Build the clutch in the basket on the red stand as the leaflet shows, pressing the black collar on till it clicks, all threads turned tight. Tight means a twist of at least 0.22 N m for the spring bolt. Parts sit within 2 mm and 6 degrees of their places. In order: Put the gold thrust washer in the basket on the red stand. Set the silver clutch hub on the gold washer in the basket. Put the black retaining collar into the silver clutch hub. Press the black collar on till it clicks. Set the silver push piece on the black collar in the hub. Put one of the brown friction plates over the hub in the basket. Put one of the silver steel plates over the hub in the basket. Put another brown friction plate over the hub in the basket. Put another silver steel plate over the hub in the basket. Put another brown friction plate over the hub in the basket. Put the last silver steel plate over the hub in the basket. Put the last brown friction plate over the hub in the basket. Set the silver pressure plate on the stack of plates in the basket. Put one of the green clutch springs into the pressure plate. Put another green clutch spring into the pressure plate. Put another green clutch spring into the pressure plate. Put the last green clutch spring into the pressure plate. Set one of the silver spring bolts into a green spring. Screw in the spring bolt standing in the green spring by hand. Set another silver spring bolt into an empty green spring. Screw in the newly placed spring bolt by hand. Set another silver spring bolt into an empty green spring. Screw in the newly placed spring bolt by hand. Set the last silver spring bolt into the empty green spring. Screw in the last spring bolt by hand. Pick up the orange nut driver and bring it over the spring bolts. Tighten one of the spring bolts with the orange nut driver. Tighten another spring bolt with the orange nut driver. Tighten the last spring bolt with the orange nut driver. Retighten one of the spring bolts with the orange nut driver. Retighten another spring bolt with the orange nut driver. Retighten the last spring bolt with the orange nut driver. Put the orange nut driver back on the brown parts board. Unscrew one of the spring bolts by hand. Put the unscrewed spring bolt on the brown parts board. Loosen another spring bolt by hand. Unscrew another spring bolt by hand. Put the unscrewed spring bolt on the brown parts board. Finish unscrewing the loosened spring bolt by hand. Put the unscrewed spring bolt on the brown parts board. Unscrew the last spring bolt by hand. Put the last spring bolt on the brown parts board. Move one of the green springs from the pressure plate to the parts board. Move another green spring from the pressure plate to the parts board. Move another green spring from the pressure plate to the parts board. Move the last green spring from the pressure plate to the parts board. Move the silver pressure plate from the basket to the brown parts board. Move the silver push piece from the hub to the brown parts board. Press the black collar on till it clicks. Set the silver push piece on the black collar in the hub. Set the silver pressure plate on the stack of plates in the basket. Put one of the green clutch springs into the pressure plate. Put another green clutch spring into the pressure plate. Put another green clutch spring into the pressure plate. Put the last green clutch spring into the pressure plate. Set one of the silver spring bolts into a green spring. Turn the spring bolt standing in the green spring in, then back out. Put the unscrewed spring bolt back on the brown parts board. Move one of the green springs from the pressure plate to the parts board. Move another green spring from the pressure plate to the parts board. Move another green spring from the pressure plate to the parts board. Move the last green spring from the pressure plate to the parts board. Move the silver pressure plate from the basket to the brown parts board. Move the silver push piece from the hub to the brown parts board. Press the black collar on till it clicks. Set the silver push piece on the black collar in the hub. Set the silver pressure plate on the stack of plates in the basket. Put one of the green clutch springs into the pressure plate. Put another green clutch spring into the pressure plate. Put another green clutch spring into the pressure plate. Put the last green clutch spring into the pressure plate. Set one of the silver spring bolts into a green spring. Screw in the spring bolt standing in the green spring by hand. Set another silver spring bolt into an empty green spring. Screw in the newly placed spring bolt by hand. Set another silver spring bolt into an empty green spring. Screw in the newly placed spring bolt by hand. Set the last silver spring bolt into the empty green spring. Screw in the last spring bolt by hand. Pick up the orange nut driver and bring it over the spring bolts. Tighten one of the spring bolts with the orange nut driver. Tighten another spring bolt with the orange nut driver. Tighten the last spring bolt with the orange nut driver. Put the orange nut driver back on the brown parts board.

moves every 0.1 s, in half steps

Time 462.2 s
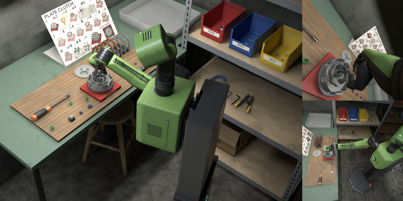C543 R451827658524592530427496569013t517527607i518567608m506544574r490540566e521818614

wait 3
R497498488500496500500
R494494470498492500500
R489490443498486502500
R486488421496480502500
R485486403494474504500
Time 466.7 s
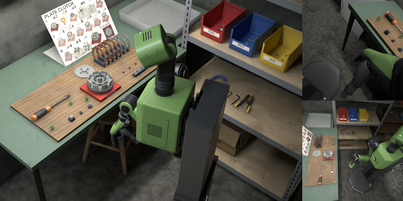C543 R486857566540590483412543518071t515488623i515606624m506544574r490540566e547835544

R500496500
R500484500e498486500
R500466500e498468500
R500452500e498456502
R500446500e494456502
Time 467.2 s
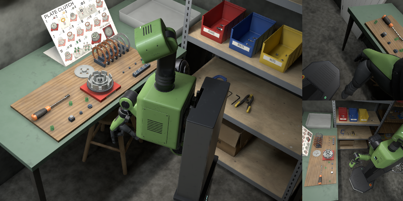C543 R486850566540590483412543518072t515488623i515606624m506544574r490540566e546830544

R500450500e496458502
R500456500e498458500
R500460500e500458500
R500462500e502458500
R500470500e506456498
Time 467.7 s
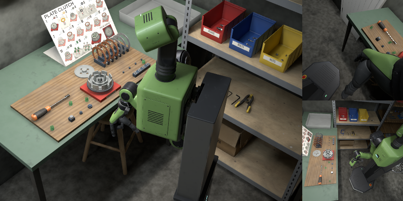C543 R486839566540590483412543518072t515488623i515606624m506544574r490540566e546819544

R500484500e508468498
hold
hold
hold
R500498500
hold
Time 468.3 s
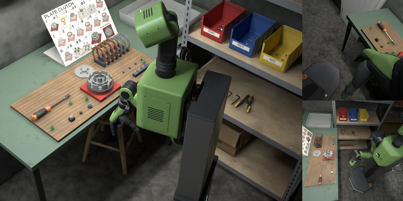C543 R486837566540590483412543518072t515488623i515606624m506544574r490540566e547815544

B500500503
B500500508
B500500516
B500500523
B500500530
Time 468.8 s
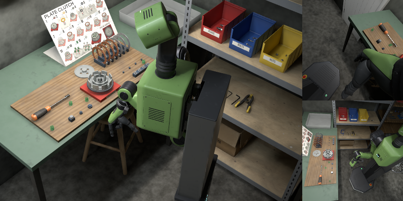C543 R484837564541590484411543514072t515488623i515606624m506544574r490540566e545815545

B500500536
B500500542
B500500548
B500500554
B500500560
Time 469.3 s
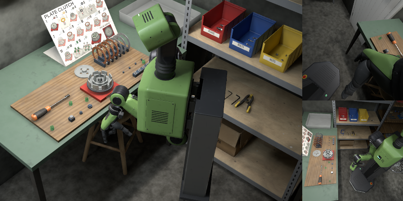C543 R477837555543590491410543500072t515488623i515606624m506544574r490540566e541815546

B500500565
B500500569
B500500573
B500500577
B500500581
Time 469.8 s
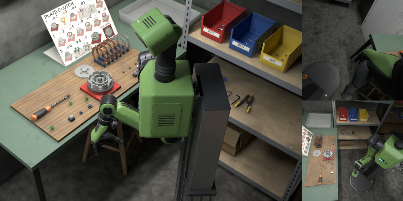C543 R468837540544590502413543478072t515488623i515606624m506544574r490540566e533815547

R500500498 B500500584
B500500586
B500500588
B500500589
B500500590
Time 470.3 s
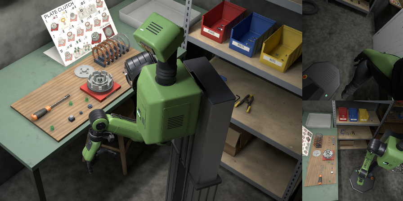C543 R464837519541590515424543452072t515488623i515606624m506544574r490540566e523815545

B500500590
B500500590
B500500589
B500500588
B500500585
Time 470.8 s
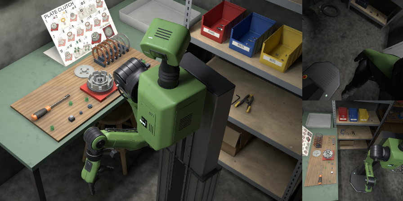C543 R466837497534590527443543431072t515488623i515606624m506544574r490540566e514815541

B500500583
B500500580
B500500576
B500500572
B500500567
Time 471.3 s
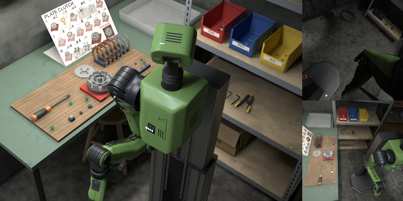C543 R474837479525590536464543417072t515488623i515606624m506544574r490540566e507815534

B500500562
B500500557
B500500552
B500500547
B500500540
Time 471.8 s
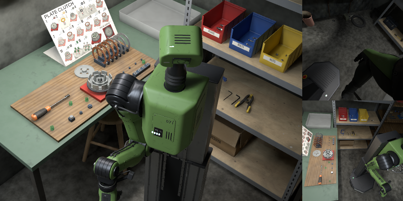C543 R482837468518590540481543412072t515488623i515606624m506544574r490540566e504815529

B500500533
B500500527
B500500520
R498500500 B500500513
hold
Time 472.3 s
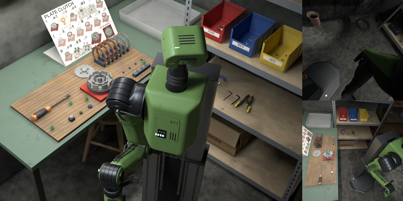C543 R486837464514590542489543410072t515488623i515606624m506544574r490540566e503815526

B495500502
B484500500
B470500499
B457500499
B447500499
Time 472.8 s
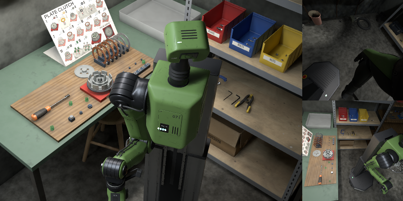C543 R489838473514590542490544411072t515488623i515606624m506544574r490540566e506815536

R502498506 B439500499
B435500499
B434500500
B436500500
B442500500
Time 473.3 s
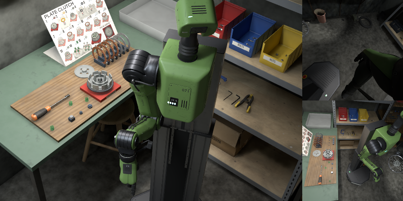C543 R499837505514590542489543410072t515488623i515606624m506544574r490540566e515815567

B449500500
B461500500
B473500500
B487500499
B496500497
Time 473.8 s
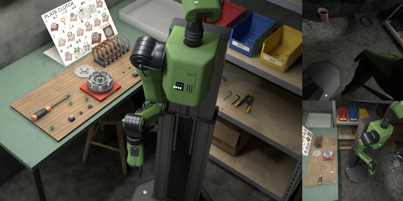C543 R504837523514590541489543410072t515488623i515606624m506544574r490540566e520815585

B501500490
B501500481
B500500472
R500498504500502500500 B500500463
B500500455
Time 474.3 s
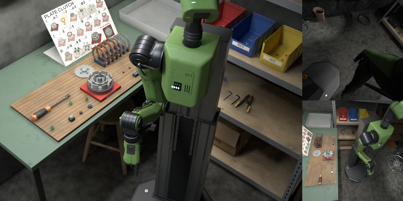C543 R500837526517590541482543412072t515488623i515606624m506544574r490540566e521815587

B500500448
B500500442
B500500435
R500500502 B500500429
B500500424
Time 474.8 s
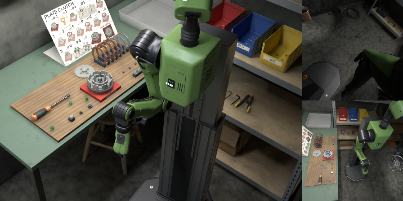C543 R491837538526590536464543418072t515488623i515606624m506544574r490540566e525815593

B500500420
B500500416
B500500414
B500500413
B500500413
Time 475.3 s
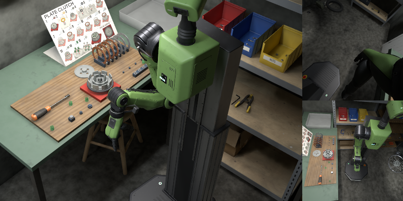C543 R483837557535590527441543432072t515488623i515606624m506544574r490540566e532815600

B500500413
B500500413
B500500416
B500500419
B500500423
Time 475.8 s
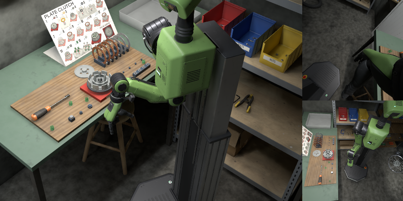C543 R482837578541590515423543453072t515488623i515606624m506544574r490540566e541815604

B500500428
B500500434
B500500441
B500500447
B500500455
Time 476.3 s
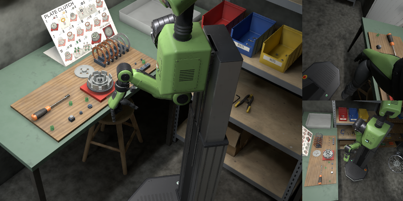C543 R485837594544590505414543472072t515488623i515606624m506544574r490540566e548815606

B500500463
B500500471
R498500500 B500500479
B500500489
hold
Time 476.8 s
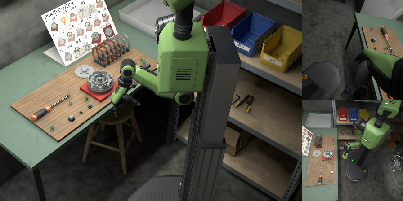C543 R487837600544590501412543480072t515488623i515606624m506544574r490540566e551815606

hold
R500500500500498500500
hold
hold
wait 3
R492498506502504502500t500513502i500492502
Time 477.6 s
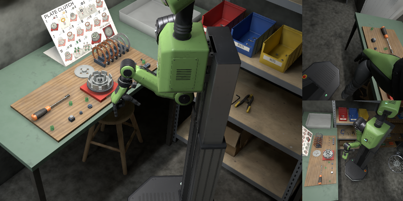C543 R487837600544590501412543479072t515488623i515606624m506544574r490540566e551815606

R485496517504510504500t500516502i500489502
R472492532508518506500t500514501i500486501
R463488546511524509500t500509499i500488500
R457484556513530511500t500508499i500489499
R457482560513534513500t500512500i500488500
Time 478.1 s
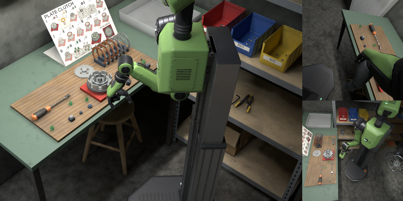C543 R479835609539592501408539498042t515507624i515587625m506544574r490540566e545817617

R457480562513534513500t500513500i500488500
R458480564513534513500t500511500i500487500
R458480564513534513500t500509500i500488500
R460480566513534515500t500508500i500490500
R460480566511532515500t500508500i500496500
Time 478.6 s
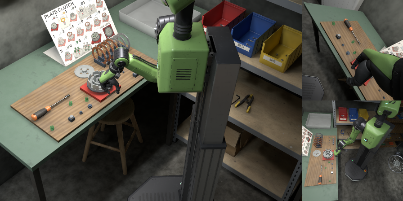C543 R468830625527596501408526530017t515524625i516568625m506544574r490540566e537815635

R462482566511534515500t500503500i500497500
R462484568511534515500
R464488570511534515500t500504499i500493499m500500499r500500499
R464492570509534516500t500503499i500497499m500500499r500500499
R464496572509534516500t500508498i500494498m500500498r500500498
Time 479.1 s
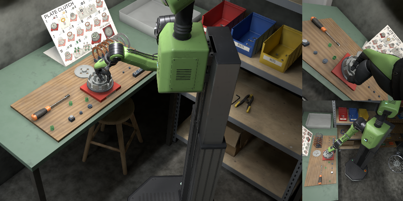C543 R457827642515599503419510558008t515530624i516562625m506544573r490540565e532809652

R466502570507532514500t499499501i499503501m500500501r500500501
R470508566505530514500t500498501r500500501
R479510551505522510500
R486508535502514508500
R493502516
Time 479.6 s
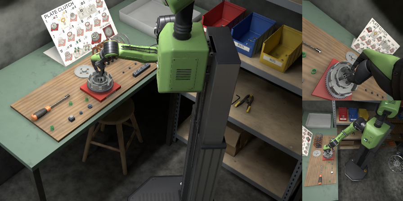C543 R450829657506600504434501575010t515529624i515565626m506544574r490540566e530804662

hold
R502498500500500500500
R502500500
hold
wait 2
R502510500500496500500t500502499i500497499
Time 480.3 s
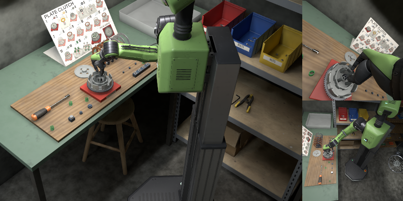C543 R450829657505600504435500576010t515529624i515565626m506544574r490540566e530803663

R506520500500494500500t501512497i502487496m500500499r500500499
R506526500500492500500t500504500i501496500m499500500r500500501
R502526500500490500500i500498501m500500501r500500501
R500526500500490500500t500501500i500500501m500500501r500500501
R500524498500490500500t502519493i503481492m500500497r500500497
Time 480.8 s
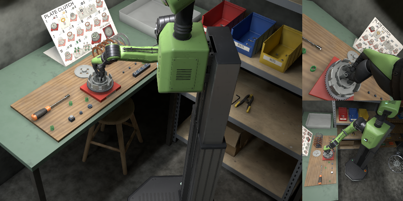C543 R451835658505600505430500571001t515535624i516558625m506543575r490540567e534803663

R500514498t500505499i501494498m500500499r500500499
R500506500t501510497i502489496m500500497r500500498
R500506500500498500500t499495502i499505502m500500501r500500501
R500510500500496500500t499494502i499507502m500500502r500500501
R500512498500496500500m500500502
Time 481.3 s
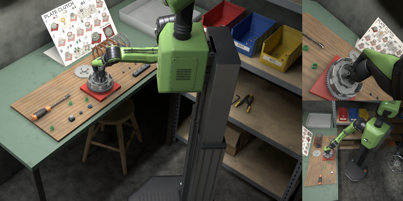C543 R451837658505600505427500568000t515538624i517553624m506544573r490540565e536803663

R500514500500496500500i499506502
R500516500500496498500i499506502
R500520502500496498500i499507502
R502520502500496498500i499505501
R502520502t501501500
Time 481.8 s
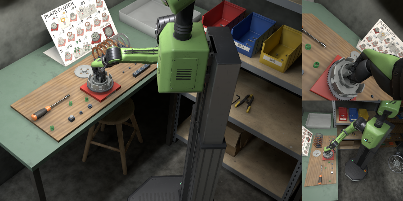C543 R450839657504600506424499565002t514534624i516559625m506544574r490540566e537803663

R502522504500498498500
R500524504500498498500
Rt501504499i500499500
Rt501509497i501493498m500500497r500500498
Rt501511497i501491498r500500497
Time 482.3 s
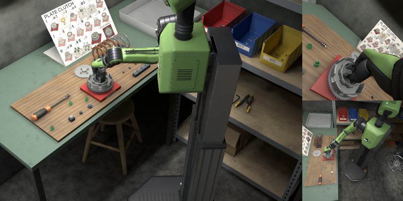C543 R450839657503600506423498563001t515535624i516558625m506544573r490540565e538803663

Rt501511496i501491497m500500497
Rt502512496i502490497m500500497r500500497
Rt502513496i502489496m500500497r500500497
Rt501510497i501491497m500500498r500500498
R502518504498502496500t500503499i500497499m500500501r500500501
R504514502498504496500t500499500i500501500m500500502r500500502
